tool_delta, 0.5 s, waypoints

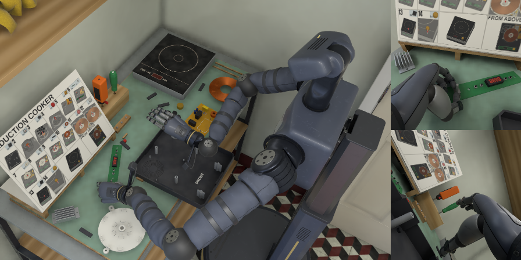R -28 1313 1040, -52 50 70, -71 -71 -2, 96, tips 15 -12 123, 21 106 124, 4 106 125, -13 107 122, -28 104 102. L -199 1417 819, -2 80 60, 100 1 1, 3, tips 17 -34 107, 19 -58 109, 6 -45 62, -11 -43 56, -22 -42 51. Base. Camera 2253, 7 79 61, 100 -8 0

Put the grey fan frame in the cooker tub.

R500500500t500500500i500500500m500500500r500500500 L499492500514500478497t500494496i501508495m500500500r500500500l501500500 B500500500
